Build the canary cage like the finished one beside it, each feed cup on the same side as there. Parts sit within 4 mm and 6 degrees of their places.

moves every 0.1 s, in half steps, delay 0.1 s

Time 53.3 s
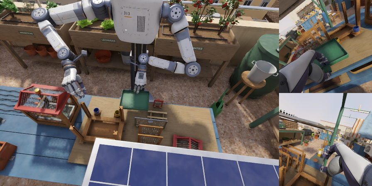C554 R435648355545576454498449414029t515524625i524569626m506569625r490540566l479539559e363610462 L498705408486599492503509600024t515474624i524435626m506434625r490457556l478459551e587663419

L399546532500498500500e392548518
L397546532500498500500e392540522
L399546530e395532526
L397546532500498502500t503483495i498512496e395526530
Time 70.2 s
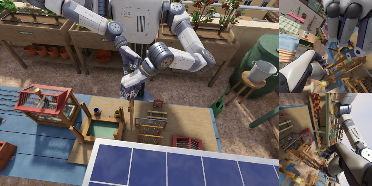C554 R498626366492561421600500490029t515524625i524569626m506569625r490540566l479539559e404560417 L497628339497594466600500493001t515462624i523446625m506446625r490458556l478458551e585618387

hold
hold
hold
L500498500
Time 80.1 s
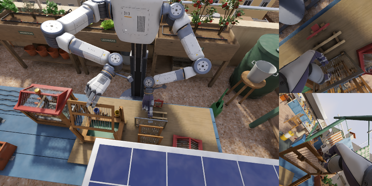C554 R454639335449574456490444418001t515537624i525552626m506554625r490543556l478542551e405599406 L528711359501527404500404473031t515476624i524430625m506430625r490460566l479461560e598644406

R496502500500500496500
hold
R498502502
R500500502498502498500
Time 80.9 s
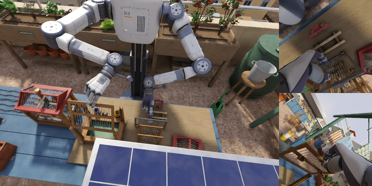C554 R453640336451575457486444418001t515537624i525552626m506554625r490543556l478542551e404600406 L528711359501527404500404473031t515476624i524430625m506430625r490460566l479461560e598644406

R498492478516500498500
R495488468522500496500
R493488466524500497500
R493492464524498497500
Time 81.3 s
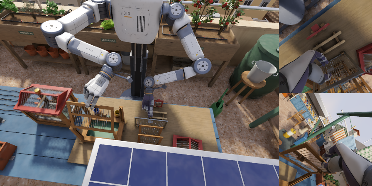C554 R453639331452581466485454413001t515537624i525552626m506554625r490543556l478542551e406598405 L528711359501527404500404473031t515476624i524430625m506430625r490460566l479461560e598644406

R495496464524498497500e512482494
R495500464524498498500
R493500462522498498500
R493504468520498496500
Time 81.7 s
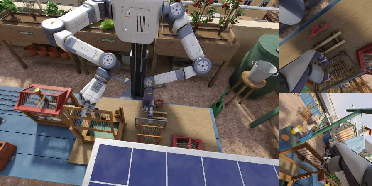C554 R452638325453586480485470406001t515537624i525552626m506554625r490543556l478542551e409595404 L528711359501527404500404473031t515476624i524430625m506430625r490460566l479461560e598644406

R497500476514498496500
R500498488508500498500
hold
hold
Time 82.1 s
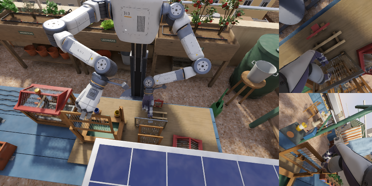C554 R452638321455588488485479403001t515537624i525552626m506554625r490543556l478542551e412595403 L528711359501527404500404473031t515476624i524430625m506430625r490460566l479461560e598644406

hold
hold
R498500500
hold
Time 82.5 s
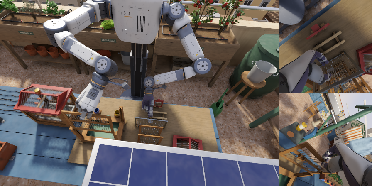C554 R452638321455588488485479403001t515537624i525552626m506554625r490543556l478542551e411595403 L528711359501527404500404473031t515476624i524430625m506430625r490460566l479461560e598644406

hold
R498500500
hold
hold
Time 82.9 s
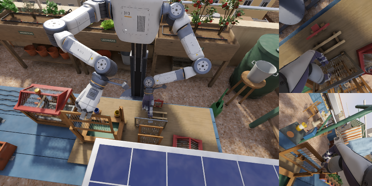C554 R451638321455588488485479403001t515537624i525552626m506554625r490543556l478542551e411595403 L528711359501527404500404473031t515476624i524430625m506430625r490460566l479461560e598644406

hold
R500500498
R500502494502500500500
R500504490506500500500
R498506488508500500500
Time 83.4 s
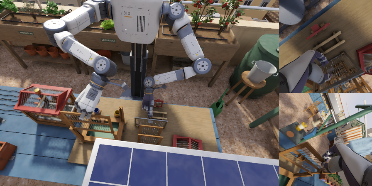C554 R451639320455588488485480403001t515537624i525552626m506554625r490543556l478542551e412595402 L528711359501527404500404473031t515476624i524430625m506430625r490460566l479461560e598644406

R498512488506500500500
R498520492504500498500
R500528496
R500532498
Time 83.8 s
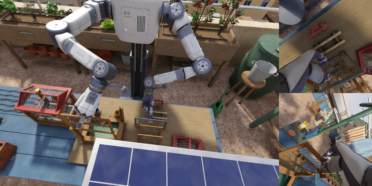C554 R451642318455589492485484402001t515537624i525552626m506554625r490543556l478542551e414597402 L528711359501527404500404473031t515476624i524430625m506430625r490460566l479461560e598644406

R500542500
R500554500e504522498
R500568500e506528498
R500576500e508534498
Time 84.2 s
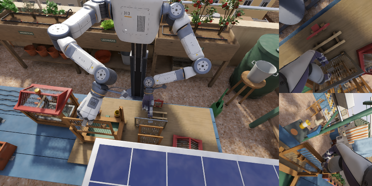C554 R451651318455589492485484402001t515537624i525552626m506554625r490543556l478542551e414602401 L528711359501527404500404473031t515476624i524430625m506430625r490460566l479461560e598644406

R500582502e510542498
R500582500e510542500
R500576500e512542500
R500568500e512534500
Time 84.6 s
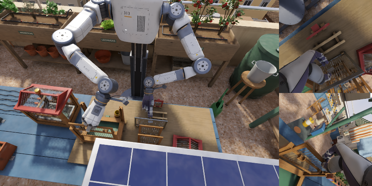C554 R451668318455589492485484402001t515537624i525552626m506554625r490543556l478542551e416610402 L528711359501527404500404473031t515476624i524430625m506430625r490460566l479461560e598644406

R500552500
R500538500t503513496i497492497m500494497
R500524500t501504499i499497499m500498499
R500518502t500499500i500501500m500501500 L500500500
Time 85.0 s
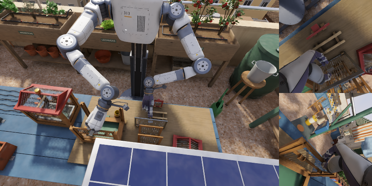C554 R451678318455589492485484402002t515537624i524552626m507554625r490543556l478542551e418615402 L528711359501527404500404473031t515476624i524430625m506430625r490460566l479461560e598644406

Rt500497500i500503500m499503500
R500502500t500495500i500506500m500505500
Rt500488500i500519500m500512500r500498504l500499501
Rt500492500i500513499m500510500l501498505
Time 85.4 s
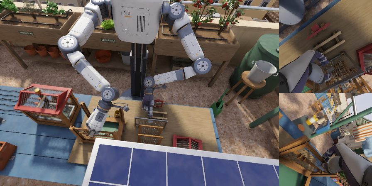C554 R451679318455589492485484402011t515532625i525557626m506559625r490543556l478541551e418615402 L528711359501527404500404473031t515476624i524430625m506430625r490460566l479461560e598644406

Ri499507499m500506500r500498507l500499504
Rt501500500i499500500l500499503
Rr500500504l500500502
Rr500500502
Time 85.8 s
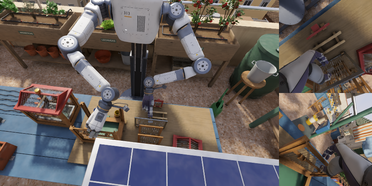C554 R451679318455589492485484402027t515526625i524568626m506567625r490540564l478539556e418615402 L528711359501527404500404473031t515476624i524430625m506430625r490460566l479461560e598644406

Rr500500502l500500502
R502500500
Rr500500501l500500502
Rl501500501
Rl501500501
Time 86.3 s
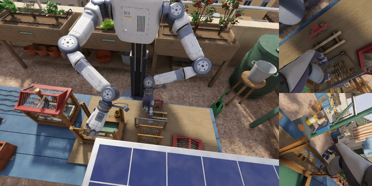C554 R451679318455589492485484402027t515526625i524568626m506567625r490540566l479539559e418615402 L528711359501527404500404473031t515476624i524430625m506430625r490460566l479461560e598644406

L500504494t500496500i500505500m500505500
L500510482
L501516470t500496500i500505500m500505500
L501520466t500496500i500503500
L499518468i500505500m500505500
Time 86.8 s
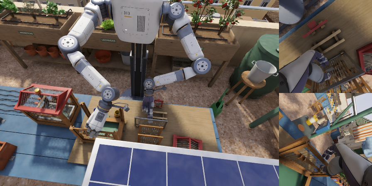C554 R451679318455589492485484402027t515526625i524568626m506567625r490540566l479539559e418616402 L528713355501527404500404473021t515472624i524435625m506436625r490460566l479461560e597644405

L500514476t500496500i500505500
L500508486t500496500i500505500m500505500
L500504494t500496500i500506500m500505500
Lt500496500i500506500m500505500
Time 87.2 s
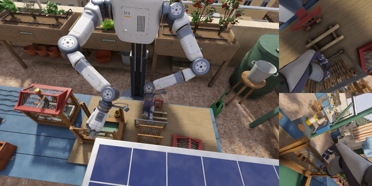C554 R451679318455589492485484402027t515526625i524568626m506567625r490540566l479539559e418616402 L528715350501527404500404473011t515467624i524441626m506441625r490460566l479461560e596644405

L500500500t499500500i500501500m500501500
Lt500494498i499503498m500502498r500500499l500500499
Lt501488496i498506497m500505497r500500497l501500497
Lt502484495i498508497m500507497
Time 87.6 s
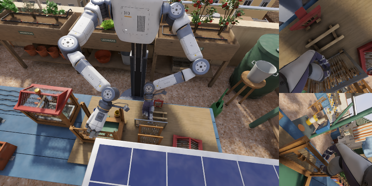C554 R451679318455589492485484402027t515526625i524568626m506567625r490540566l479539559e418616402 L528715350501527404500404473009t515466624i524443626m506442625r490460565l478461559e596644405

Lt501486495r500500497l501499497
Lt501485495i499508497m499507497r500500497
Lr500500497l500500498
Lr500500497l500500498
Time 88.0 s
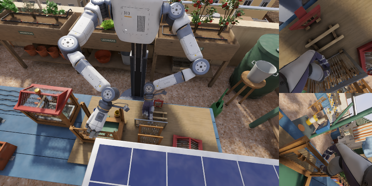C554 R451679318455589492485484402027t515526625i524568626m506567625r490540566l479539559e418616402 L528715350501527404500404473007t515465624i524443625m506443625r490460561l479460555e596644405

hold
L500492500r500499497l500499498
R500498500 L500484502
R502488500 L500466502e510482492
R504474502 L502450510t502486495i498509497m500508496r500499499l500499498e516474490
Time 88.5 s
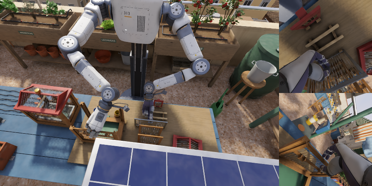C554 R451679318455589492485484402027t515526625i524568626m506567625r490540566l479539559e418615402 L528714350501527404500404473007t515465624i524443625m506442625r490459558l478459553e597643404

R504454504500500498500 L503432524500500502500
R498442510500500492500t500499500i500501500m500502500 L503420538500498508500
R474440519500502480500 L501424538502494522500r499499499
R449446531503504468500m500501500e411470538 L497436534505490536500
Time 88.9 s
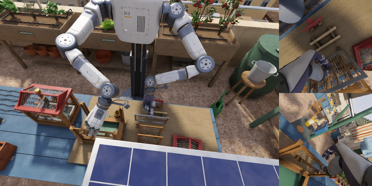C554 R451670319458591492485484402028t515526625i524568626m506568625r490540566l479539559e412611403 L529700356500527404504404473007t515466624i524444625m507443625r490459557l478458551e603637405

R423448538503504458500e389474558 L495446528507486546500
R413450542503506450500e380482578 L494450524507486550500
R407454546503506448500e386492588 L496454524509486552500
R409456546503506448500e398492594 L494452522507486552500
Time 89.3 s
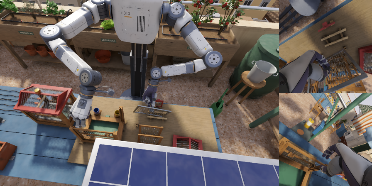C554 R437660327487599495477492403029t515525625i524569626m506569625r490540566l479539559e389607417 L528689361499532405536412470007t515466624i524444625m507443625r490458556l478458551e613633411

R413458546501506448500 L490454520507484552500
R411456546501506448500 L484452518509484552500
R409458546503506448500 L474450515509484552500
R409458546503506448500 L468450513509482552500
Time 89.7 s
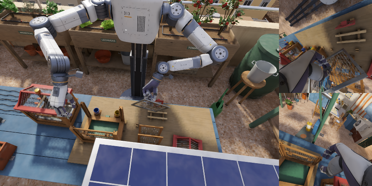C554 R421651336523597496473502404029t515525625i524569626m506569625r490540566l479539559e373606437 L525679366497537407569433471007t515466624i524444625m507443625r490458556l478458551e620631418

R419464540503504454500 L464452511509480550500
R433470535501504460500 L464450509509480550500
R454480523501502472500 L462450507511482552500
R472486515500502482500 L462452505511482552500
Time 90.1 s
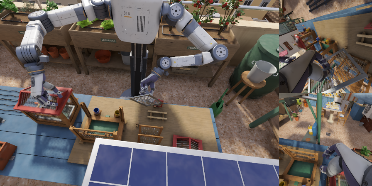C554 R406643344551586496472512405029t515525625i524569626m506569625r490540566l479539559e367607450 L518669368496542409591464479007t515466624i524444625m507443625r490458556l478458551e621634421

R488492506 L458454505509480550500
L456456503509478550500
L448462495511478550500
L442466489511476550500
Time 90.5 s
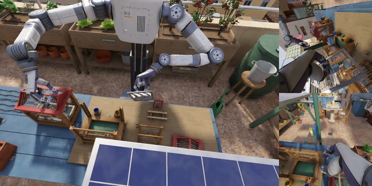C554 R404642345555583496472514405029t515525625i524569626m506569625r490540566l479539559e366607452 L509660369492547412600500491007t515466624i524444625m507443625r490458556l478458551e616645423

L436472483511476548500
L432476479513476546500e414580506
L431480475513476546500e402578510
R500502500500500498500 L429480475513474546500e392580518
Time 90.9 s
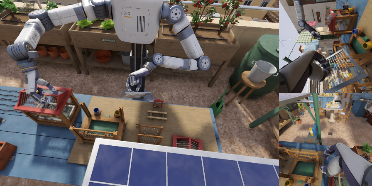C554 R404642345555583496472514405029t515525625i524569626m506569625r490540566l479539559e366606452 L496655365490552415594533509007t515466624i524444625m507443625r490458556l478458551e599661425

L429482475513474548500e381578530
L429482475513474548500e373568535
L429488471513474546500e371558543
L431494469513472544500e369544543
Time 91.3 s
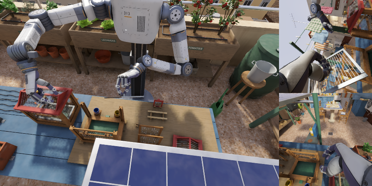C554 R404642345556583496472514405029t515525625i524569626m506569625r490540566l479539559e366607452 L482652359488556418575560530007t515466624i524444625m507443625r490458556l478458551e574675431

L431500465513470544500e377526531
L431506461513470544500e392508512
L433512457513470544500e404496496
L433516455515470544500e412486484
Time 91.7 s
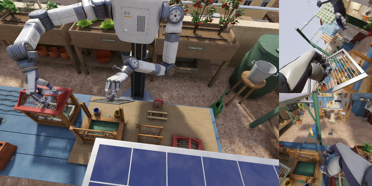C554 R404642345556583496472514405029t515525625i524569626m506569625r490540566l479539559e366607452 L468653352486560421545575549007t515466624i524444625m507443625r490458556l478458551e551677434

L437522459513474540500e424480476
L443530465513476536500e441474469
L459544471511480528500e465476465
L470554477510486522500t503485495i499507497m499506497r500499500e483478464
